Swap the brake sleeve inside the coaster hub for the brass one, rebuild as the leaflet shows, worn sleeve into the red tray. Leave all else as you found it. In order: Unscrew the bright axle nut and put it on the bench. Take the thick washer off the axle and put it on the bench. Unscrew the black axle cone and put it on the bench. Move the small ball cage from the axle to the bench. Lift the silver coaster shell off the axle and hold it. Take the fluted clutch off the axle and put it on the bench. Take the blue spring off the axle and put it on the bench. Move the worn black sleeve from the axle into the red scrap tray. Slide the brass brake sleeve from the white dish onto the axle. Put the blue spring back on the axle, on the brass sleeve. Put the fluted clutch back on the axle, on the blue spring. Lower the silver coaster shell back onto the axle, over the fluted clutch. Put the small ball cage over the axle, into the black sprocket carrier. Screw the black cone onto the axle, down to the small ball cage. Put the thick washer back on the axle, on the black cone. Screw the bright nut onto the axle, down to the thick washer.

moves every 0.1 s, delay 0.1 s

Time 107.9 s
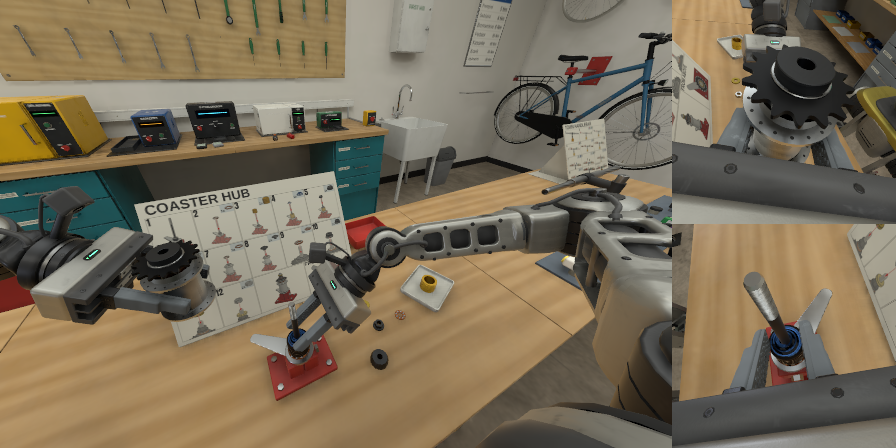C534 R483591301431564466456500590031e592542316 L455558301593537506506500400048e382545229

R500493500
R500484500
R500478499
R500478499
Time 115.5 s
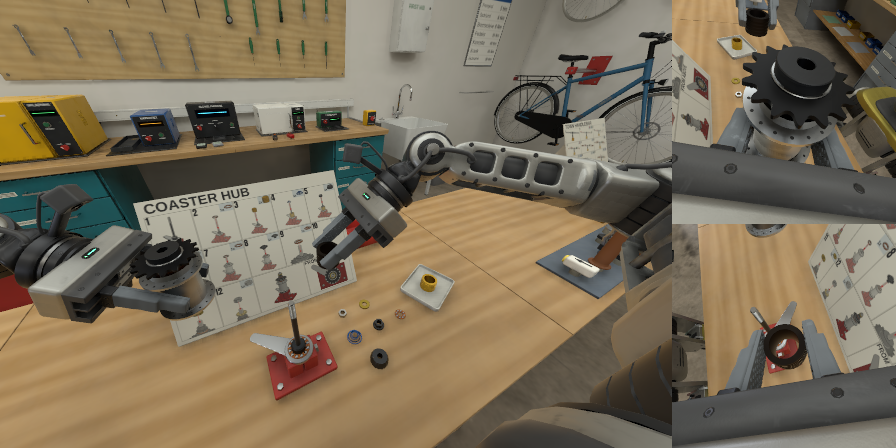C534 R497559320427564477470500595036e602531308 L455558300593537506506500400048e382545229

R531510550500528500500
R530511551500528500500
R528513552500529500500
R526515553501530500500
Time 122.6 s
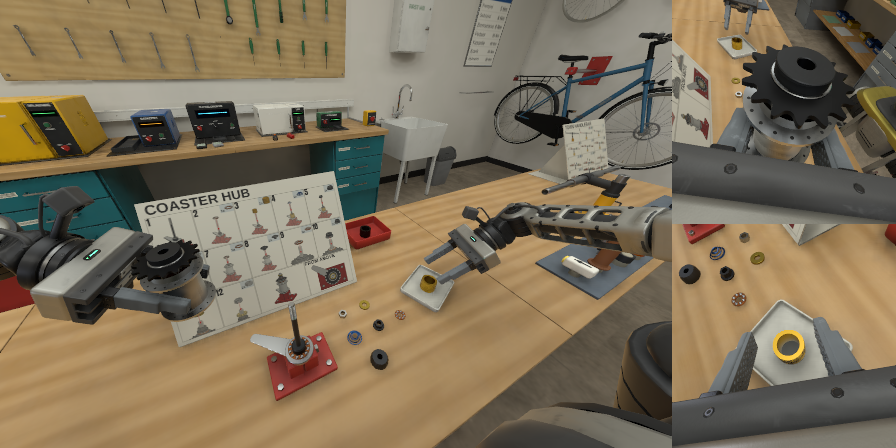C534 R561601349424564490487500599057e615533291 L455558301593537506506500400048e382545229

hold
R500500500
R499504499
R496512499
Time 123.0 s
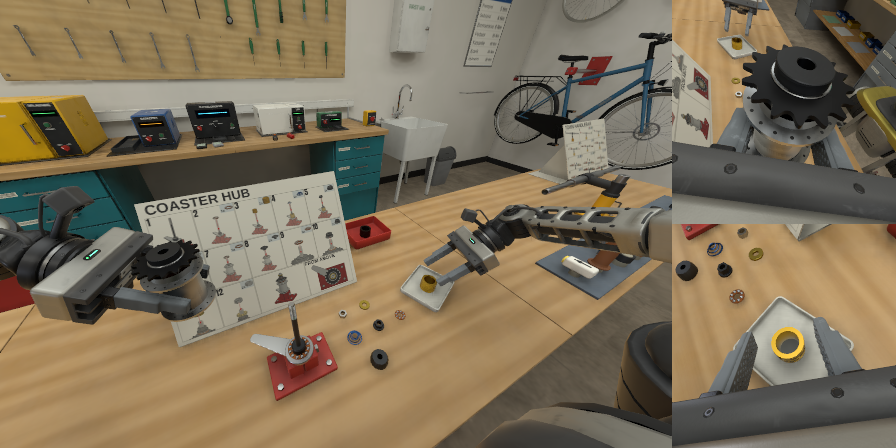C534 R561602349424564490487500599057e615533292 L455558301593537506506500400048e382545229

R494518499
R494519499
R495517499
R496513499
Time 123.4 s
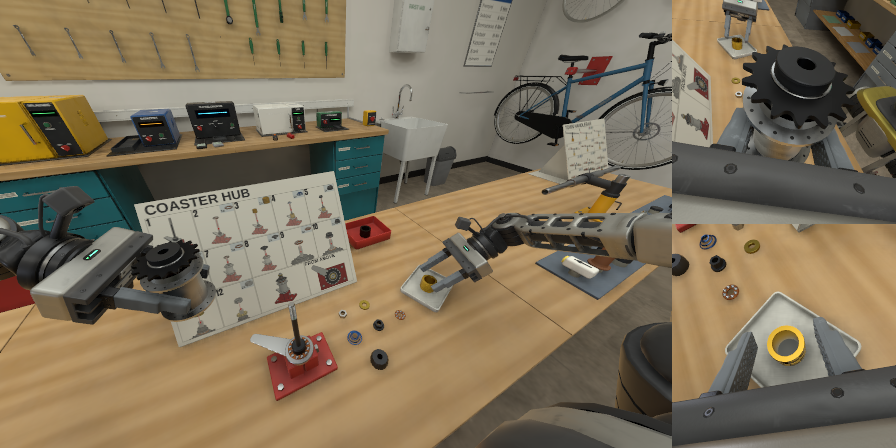C534 R559608349424564490487500599057e614535294 L455558301593537506506500400048e382545229

R498509499
R499505500
hold
hold
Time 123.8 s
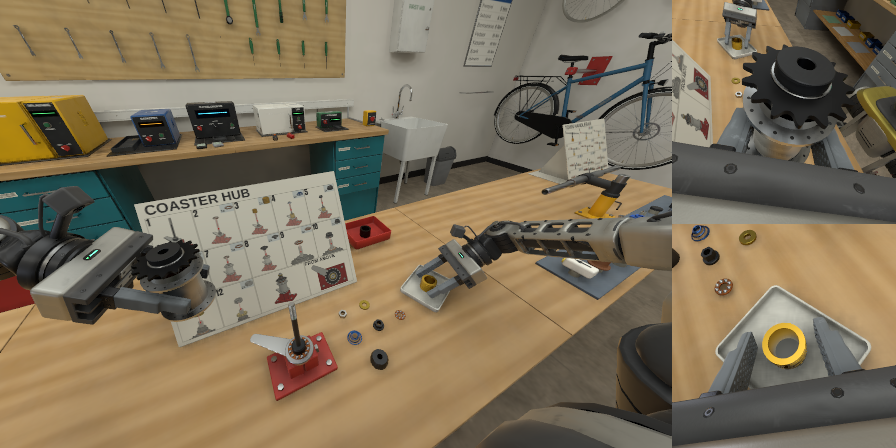C534 R558612349424564490487500599057e612536296 L455558301593537506506500400048e382545229

R501499500500500500468
hold
hold
hold
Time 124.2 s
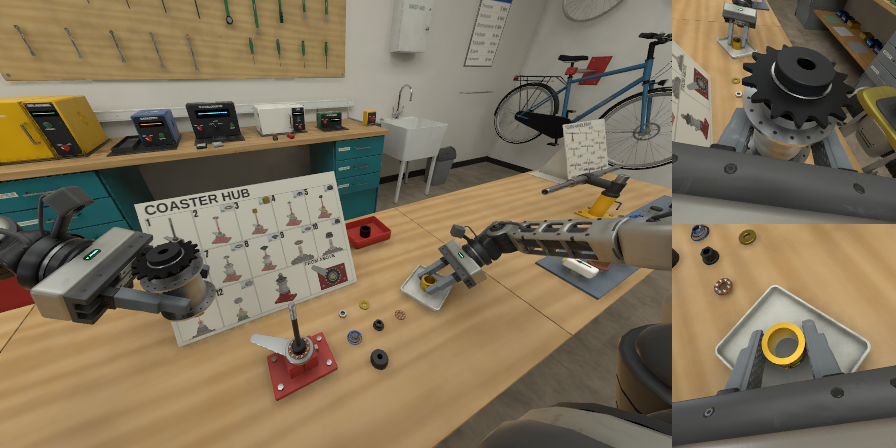C534 R558612349424565490487500599037e612536296 L455558301593537506506500400048e382545229

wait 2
R500489499
R498478499
R492466495500499500500
R484461489500497500500
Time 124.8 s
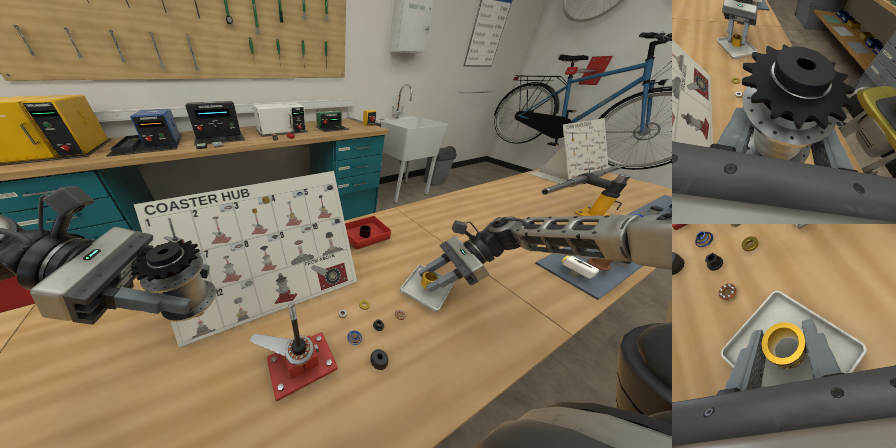C534 R558608349424565490487500599037e614535294 L455558301593537506506500400048e382545229

R473463482500493501500
R465469477500489501500
R461474475500488500500
R461475474500489500500
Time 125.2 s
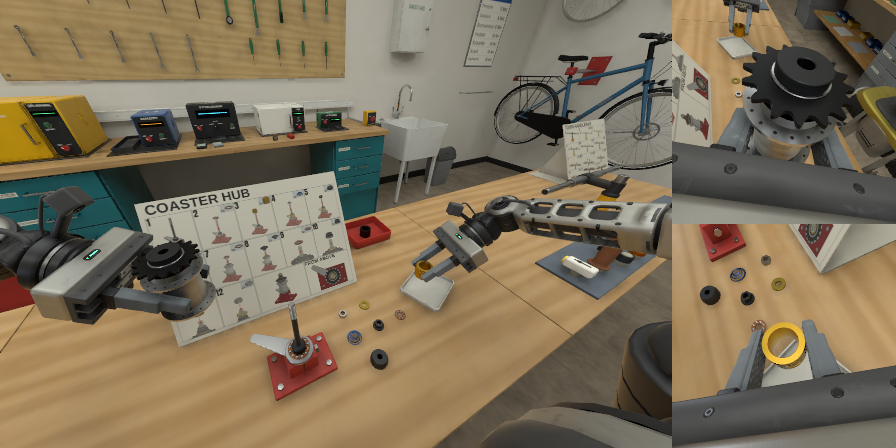C534 R545592341426565482476500597037e616532290 L455558301593537506506500400048e382545229

R461475474499489501500
R461475474499489501500
R461475475500490500500
R461474474500490500500
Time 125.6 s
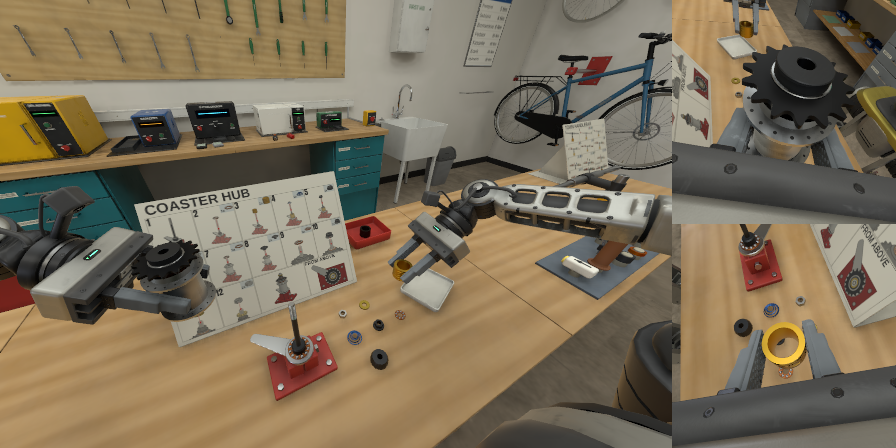C534 R531583331429564471463500593037e615532292 L455558301593537506506500400048e382545229

R461475474500489500500
R461475475500489501500e484499523 Le500500501
R462475475500490501500
R462475475500490500500
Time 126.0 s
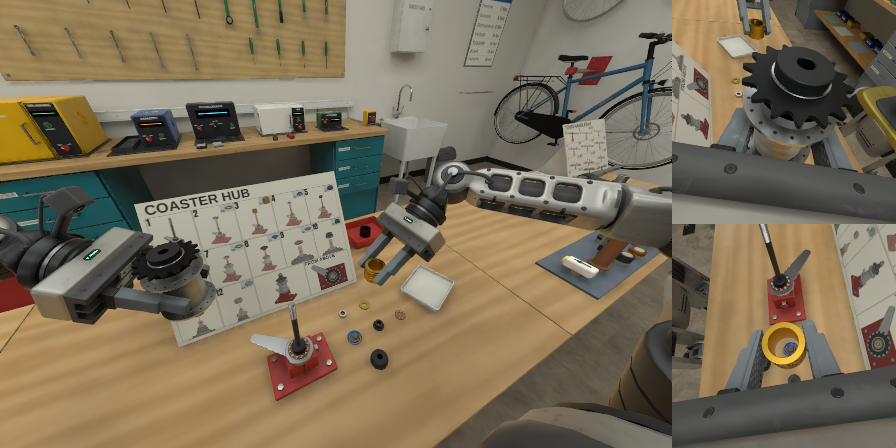C534 R512571319435564460447500585037e607533303 L455558301593537506506500400048e382545229

R463479475499489500500
R464481476500489501500
R466486478500493501500
R467491480
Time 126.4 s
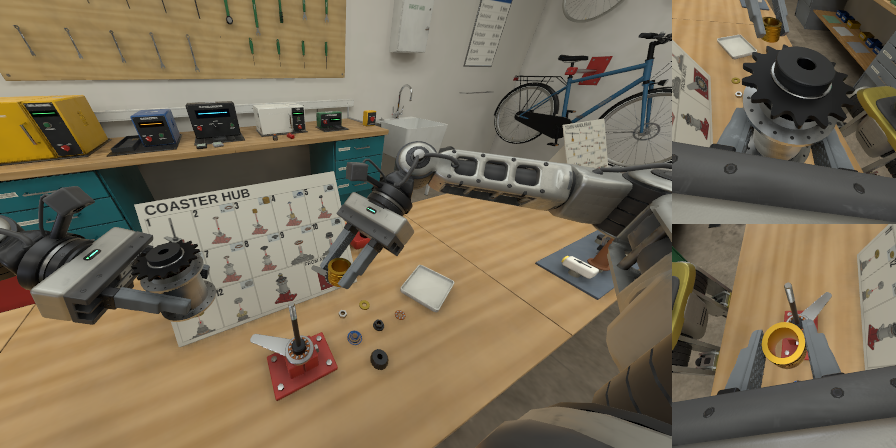C534 R496563308442565450435500576037e595532314 L455558301593537506506500400048e382546229

R469496481e477496517
R472500483e478497513
R481507489e485500509
R490512494e492503505
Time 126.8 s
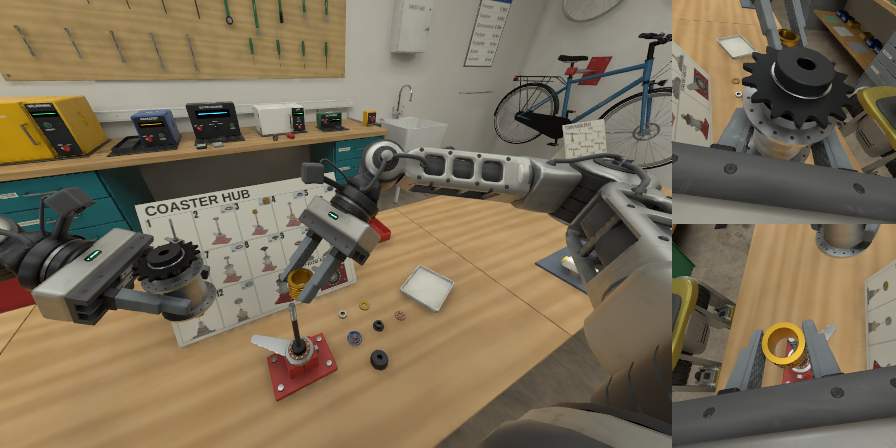C534 R485562301443564449434500575037e588532319 L455559301593537506506500400048e382546229

R497508498
R500503499
hold
hold
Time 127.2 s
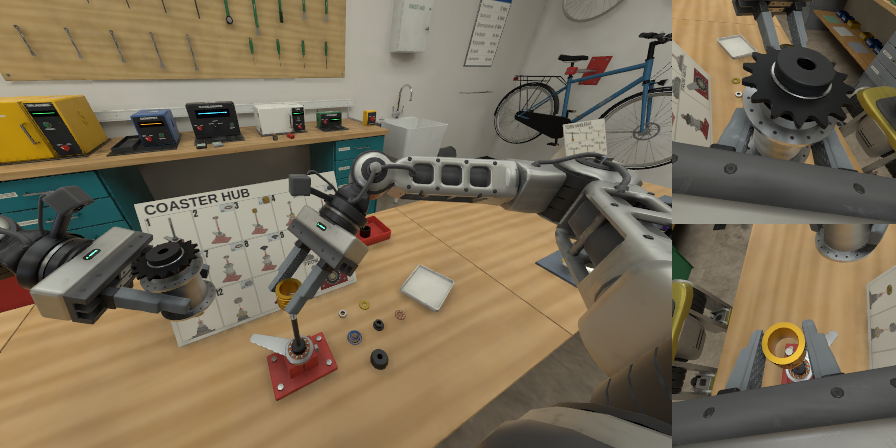C534 R482565300442564450434500575037e586532321 L455558301593537506506500400048e382545229

R500503500
R500506500
R500507499
R500508500
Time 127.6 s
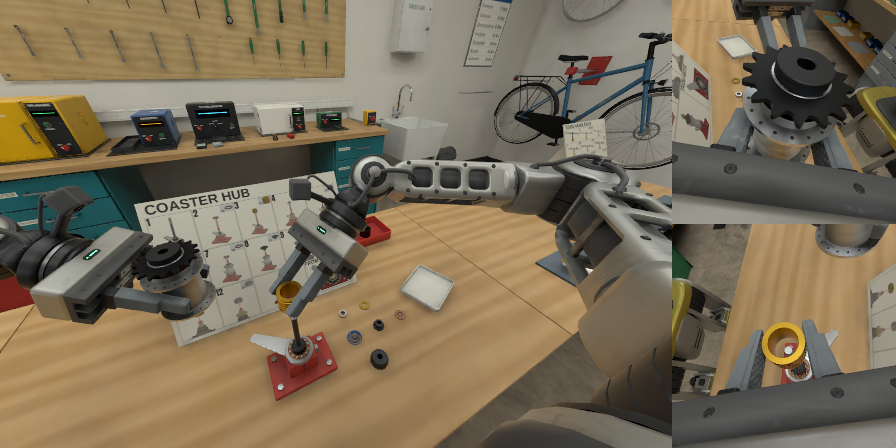C534 R482566300442564450434500575037e586533321 L455558301593537506506500400048e382545229

R500513500
R500519500
R500524499
R500528500
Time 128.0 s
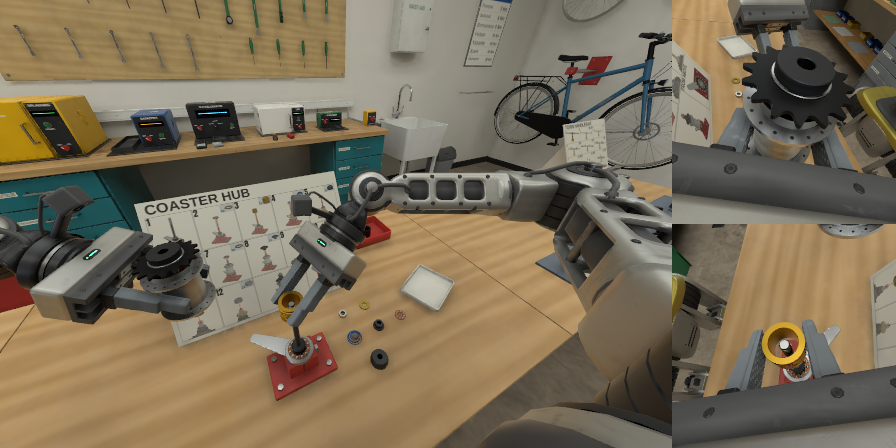C534 R482573300442564449434500575037e586535321 L455558301593537506506500400048e382545229

R500529500
R500529500
R501529500
R501528500
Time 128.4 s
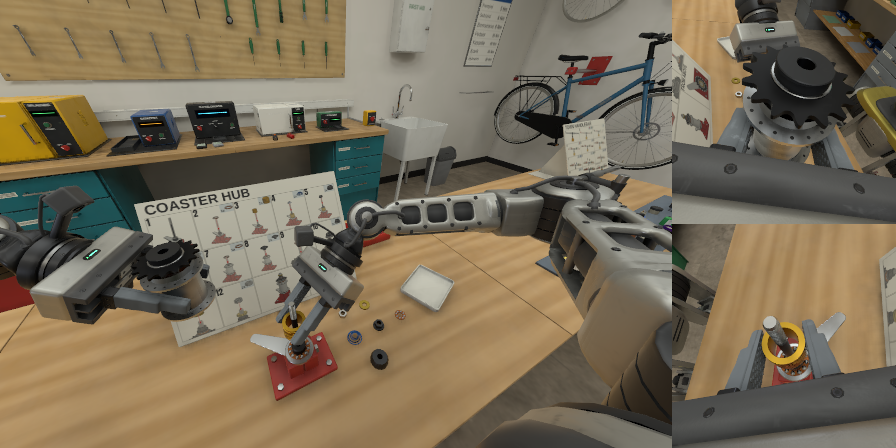C534 R482585300442564449434500575037e585540321 L455558301593537506506500400048e382545229

R501523500
R500518500e497503501
R500514500
R500510500
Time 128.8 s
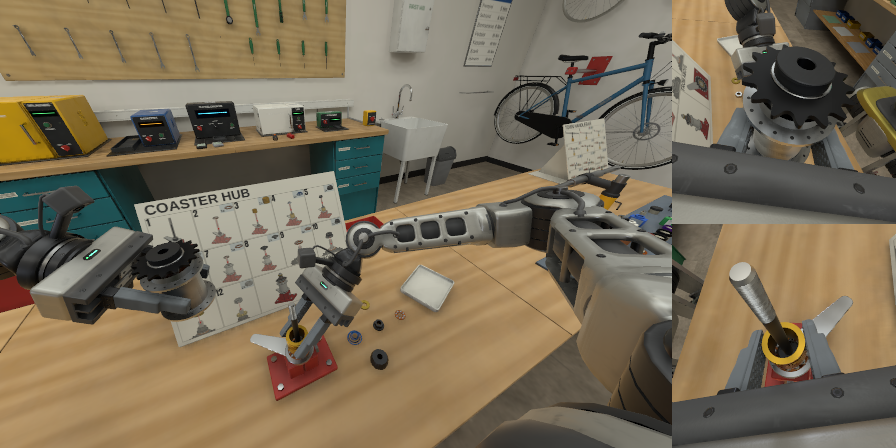C534 R482595300442564449434500575037e584544320 L455558301593537506506500400048e382546229

R501506500
hold
hold
R500500500500500500519
hold
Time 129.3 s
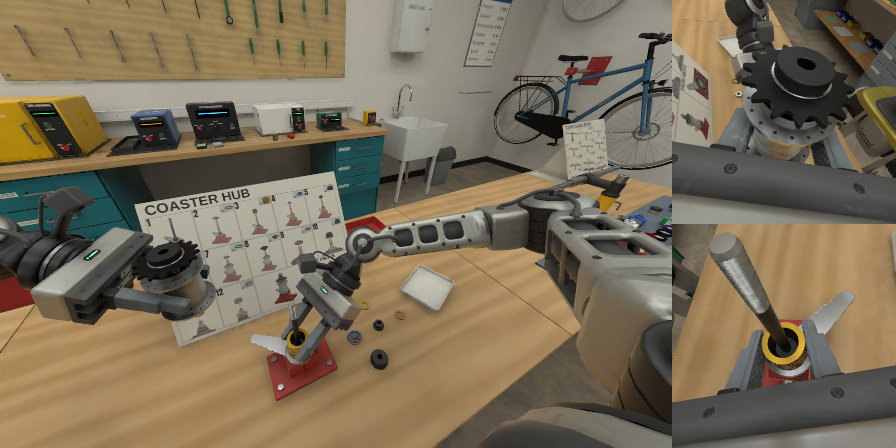C534 R482597300442564450434500575037e584544321 L455558301593537506506500400048e382546229

R500500499
R500500499
R505498503
R512495510
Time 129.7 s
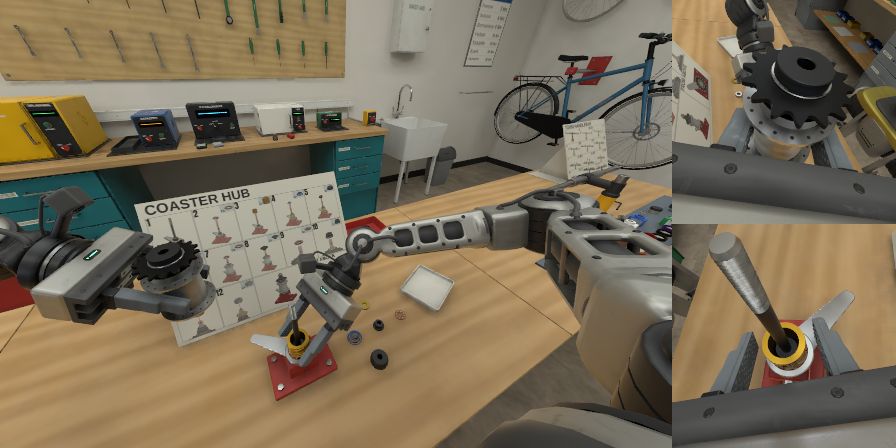C534 R482597300442564450434500575056e584544321 L455558301593537506506500400048e382546229

R520492518
R526490524
R527493531500502500500
R525498538500505500500
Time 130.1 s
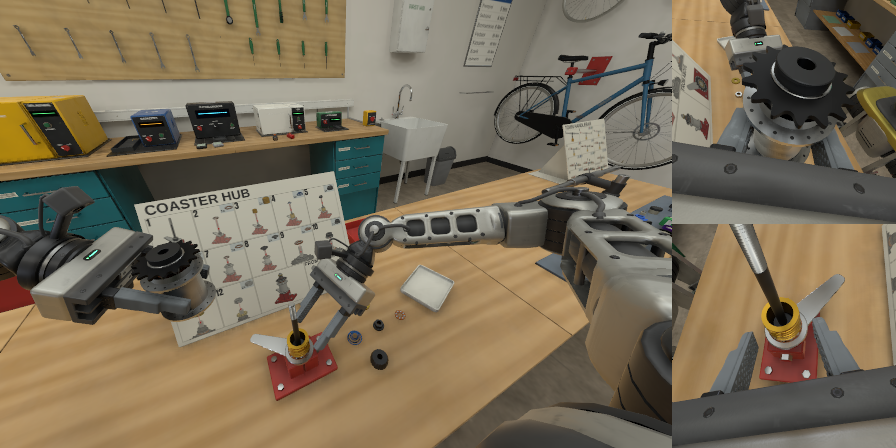C534 R490594307442564450434500575056e590543317 L455558301593537506506500400048e382546229

R527505537500509500491
R533512527500514500500
R537518509500515499500
R535522489500513499500
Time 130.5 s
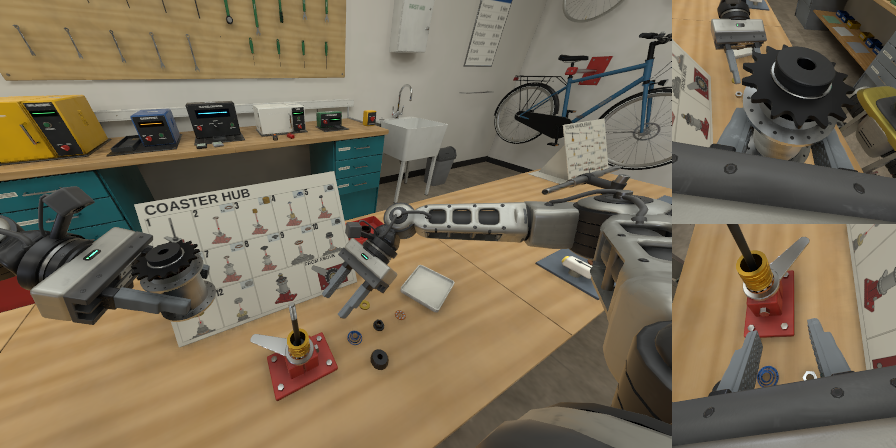C534 R502596321436564457445500583047e598541311 L455558300593537506506500400048e382546229

R525525481500508500500
R513526487
R505520495500501500500
hold
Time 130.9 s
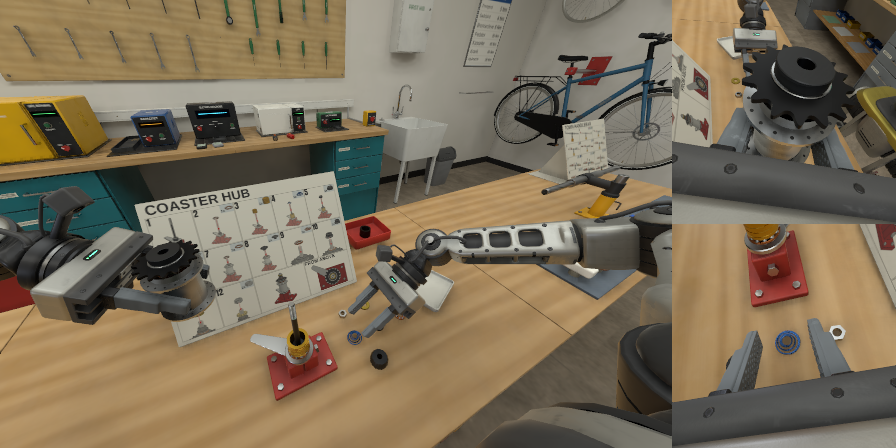C534 R512606316431564466456500590047e607540303 L455558301593537506506500400048e382546229

hold
hold
R500500500
R499501500
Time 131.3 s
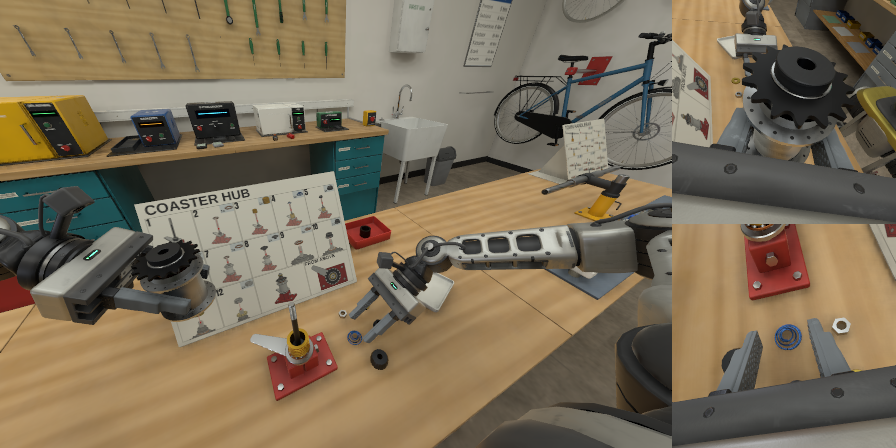C534 R513608316431564466456500590047e607541303 L455558301593537506506500400048e382546229

R497504498
R494508497
R494510497
R495510498
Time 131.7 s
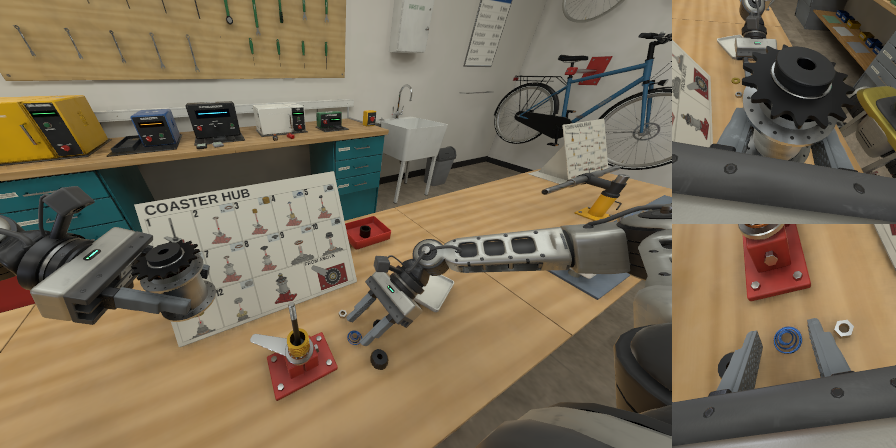C534 R511611315431564466456500590047e606542304 L455558301593537506506500400048e382546229

R497509498
R497507498
R499504499
hold
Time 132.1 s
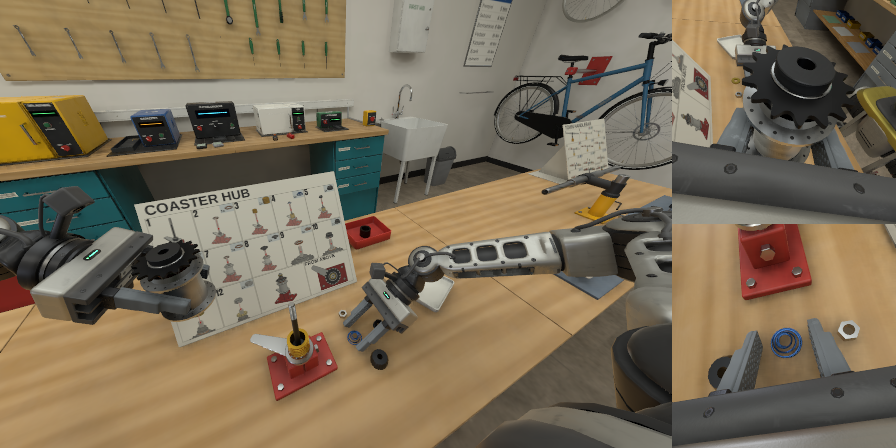C534 R510614315431564466456500590047e604544305 L455558301593537506506500400048e382546229

hold
R501501500500500500477
hold
hold
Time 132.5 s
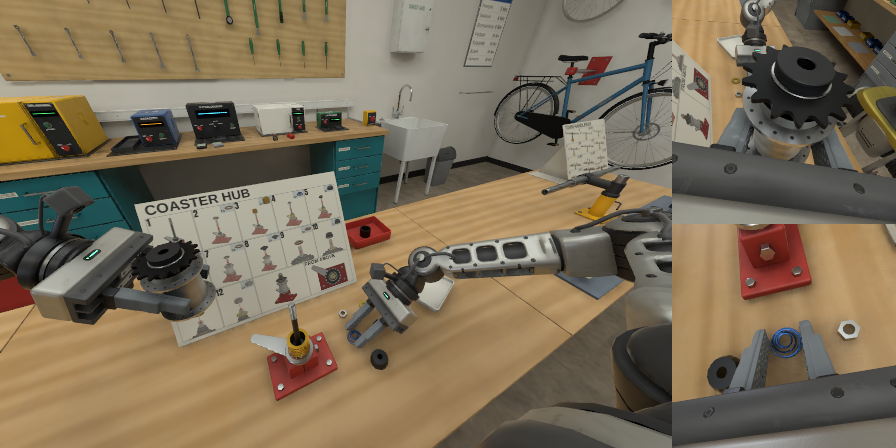C534 R510614315431564466456500590031e604544305 L455558301593537506506500400048e382546229

hold
R500501499500500500491
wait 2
R500490500
R499478499
R497463499
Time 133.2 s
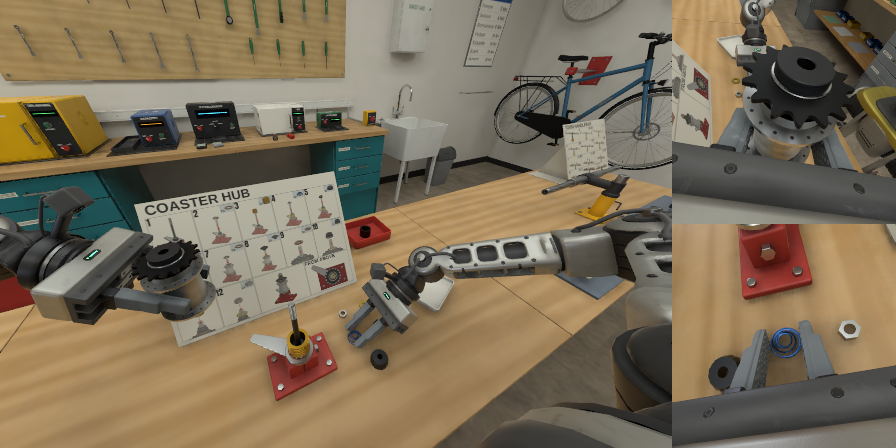C534 R510613314431564466456500590030e605543305 L455558301593537506506500400048e382546229

R494454497
R490449495
R486449493
R484450492
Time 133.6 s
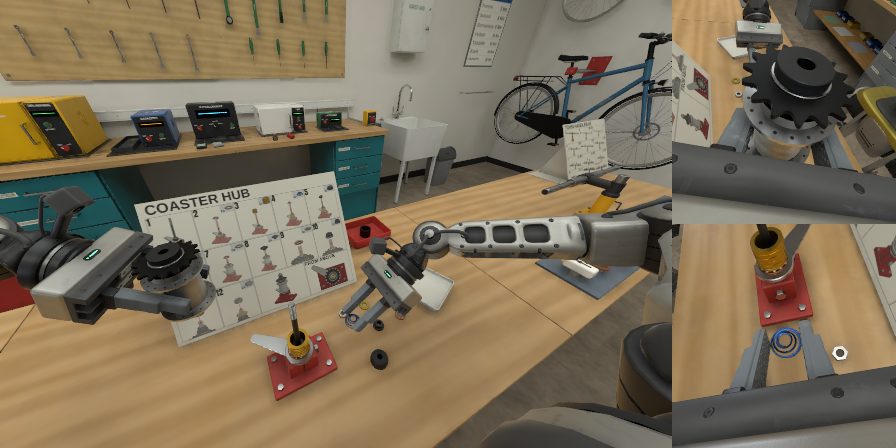C534 R507595313431564467456500590030e608538302 L455558301593537506506500400048e382546229

R483451491e496490506
R482451490e494491509
R480454490e490491513
R476464488
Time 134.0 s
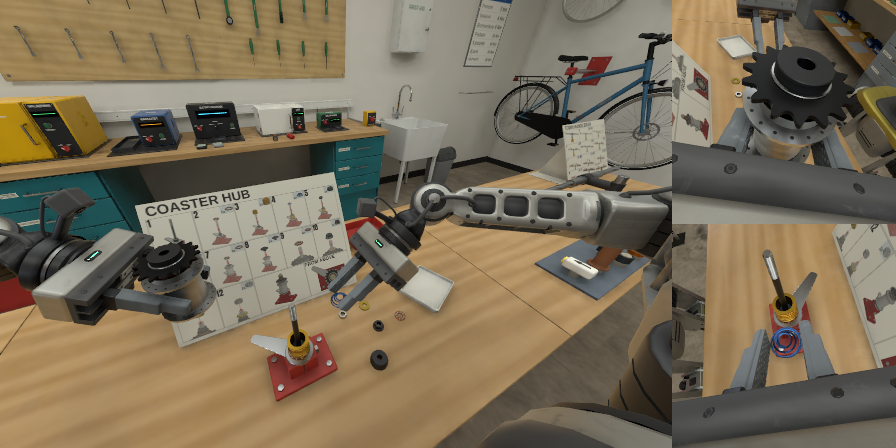C534 R499571309431565467456500590030e605534306 L455559301593537506506500400048e382546229

R472474486
R470487485
R470496486
R479506490
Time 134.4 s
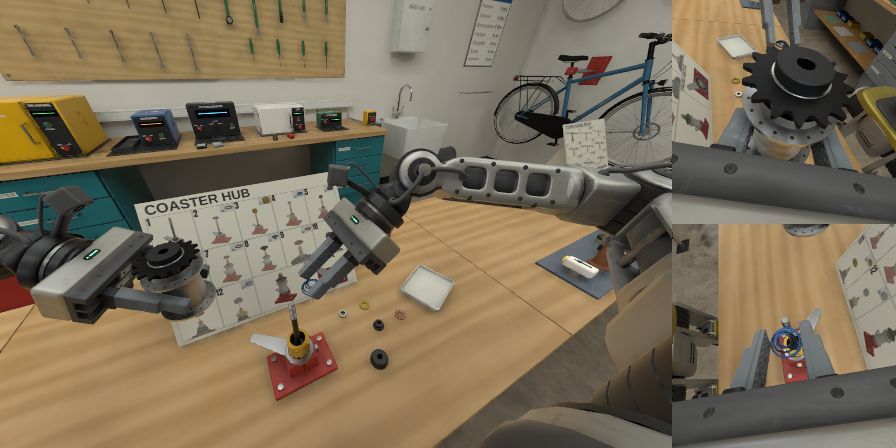C534 R488562304431564466456500590030e595532314 L455558301593537506506500400048e382545229

R489511494
R497509497
hold
hold
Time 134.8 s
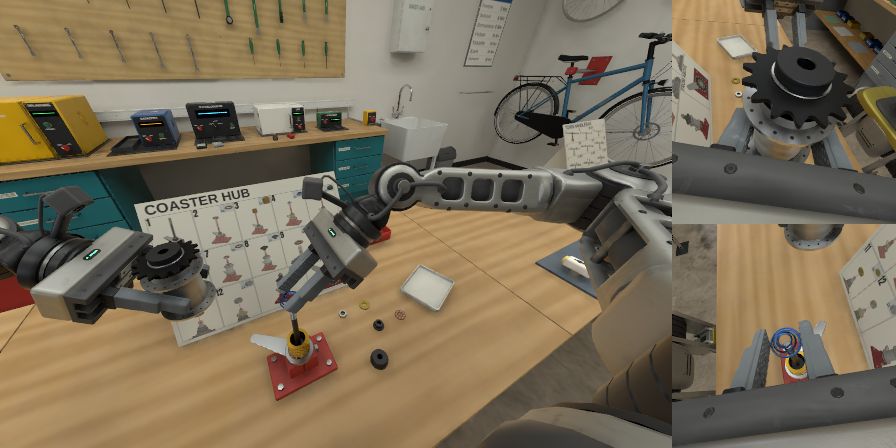C534 R483565301431564466456500590030e593533316 L455558301593537506506500400048e382545229

hold
R500503500
R500506500
R500507500
R500508500
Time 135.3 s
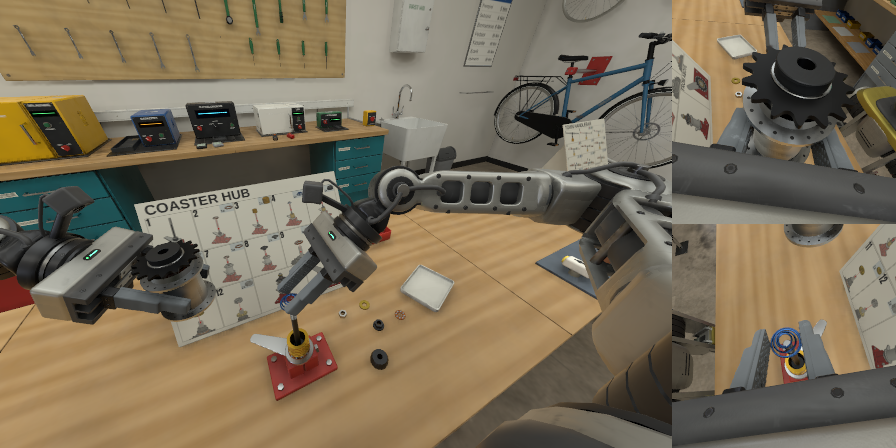C534 R483567301431564466456500590030e593534316 L455558301593537506506500400048e382545229

R500513500
R500519500
R501524500
R500527500
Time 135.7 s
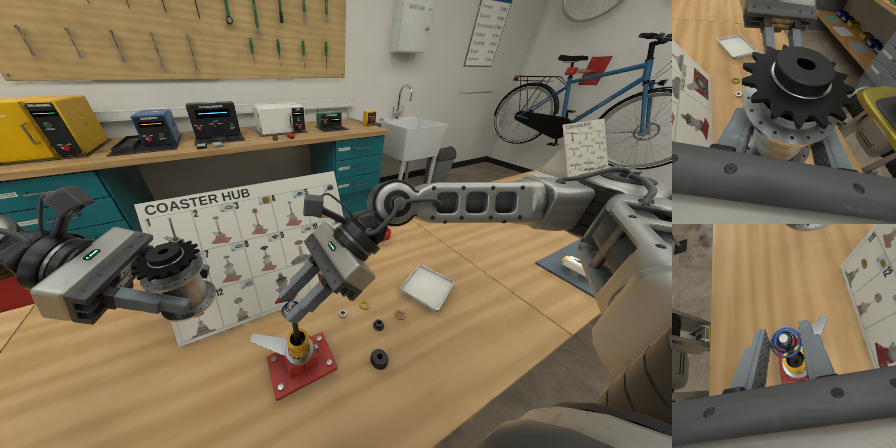C534 R483572301431564466456500590030e593536316 L455558301593537506506500400048e382545229

R500528500
R500528500
R501523500
R501518500e498502501
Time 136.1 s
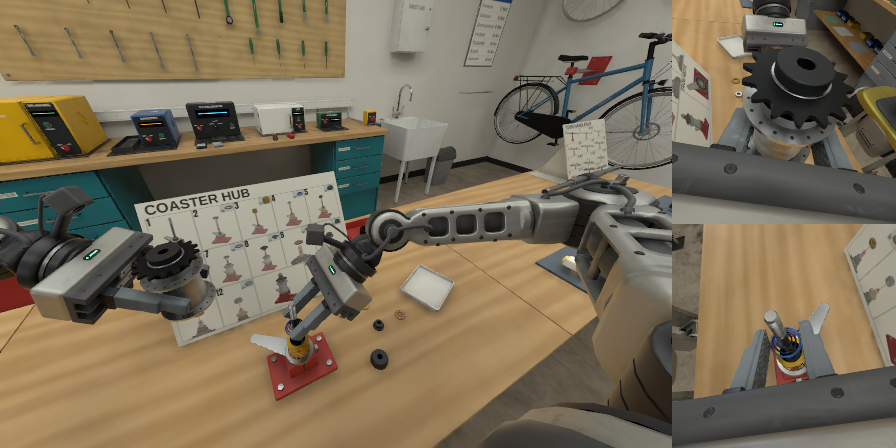C534 R483584301431564466456500590031e592540316 L455558301593537506506500400048e382545229

R500513500
R500510500
R501506500
R500502500
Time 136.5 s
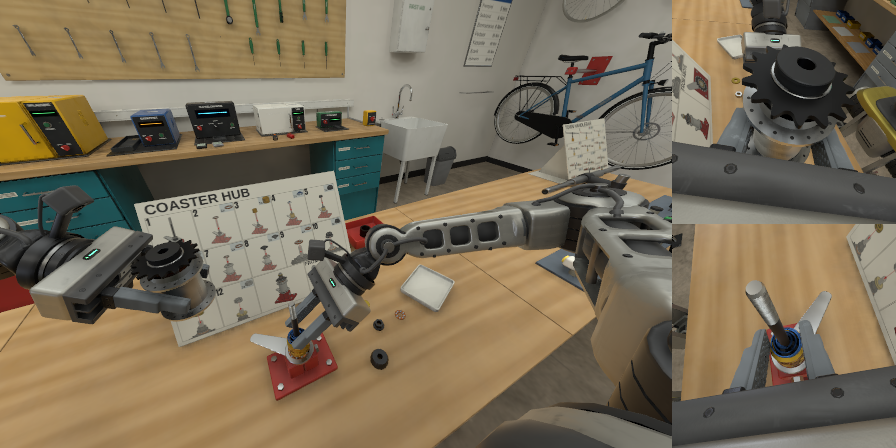C534 R483591301431564466456500590030e592541316 L455558301593537506506500400048e382545229

hold
hold
R500500500500500500516
hold
hold
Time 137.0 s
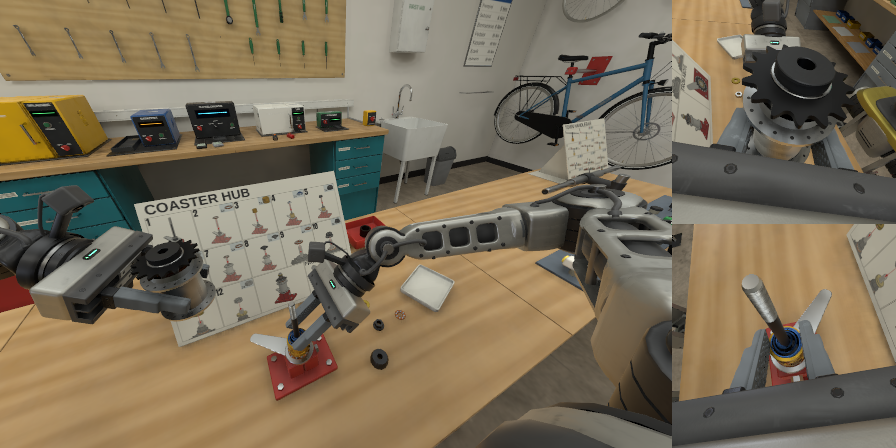C534 R483591302431564466456500590032e592541316 L455558301593537506506500400048e382545229

hold
R502500500
R509497504
R519494508
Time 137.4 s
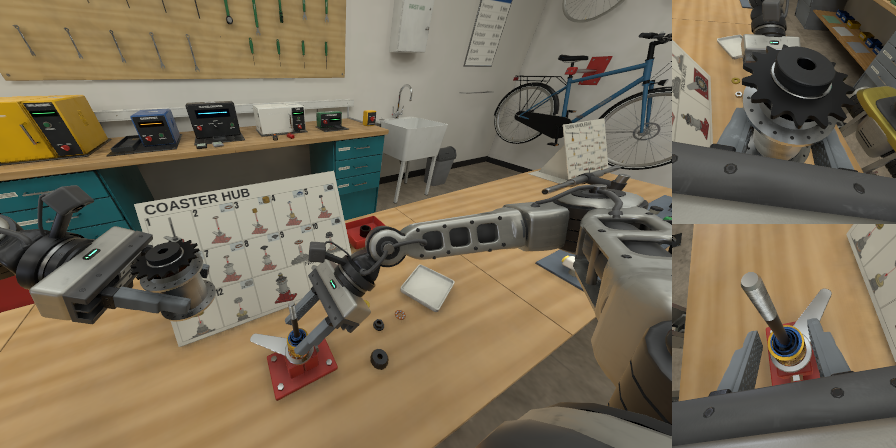C534 R484591302431564466456500590046e592541316 L455558301593537506506500400048e382545229

R528493511
R535495512500499500504
R540499509500494500500
R544506505500487500500
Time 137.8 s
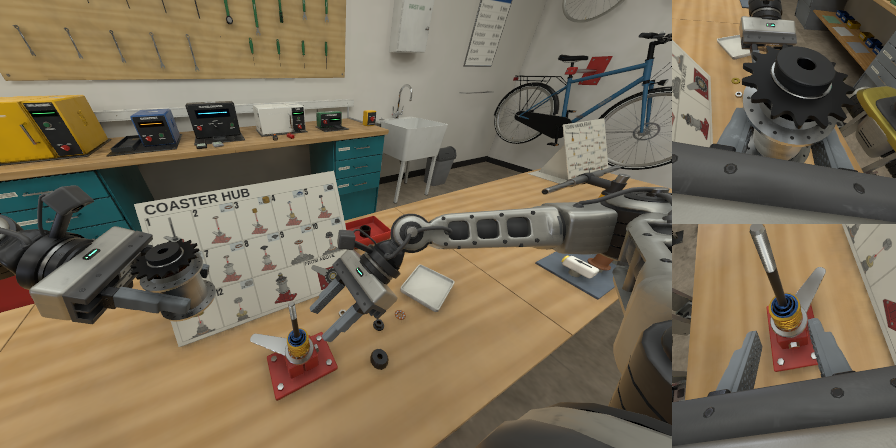C534 R496588307432564465455500589051e601539309 L455558301593537506506500400048e382545229

R547514499500482500500
R548520496500479500500
R543527494500480499500
R535532495500483499500
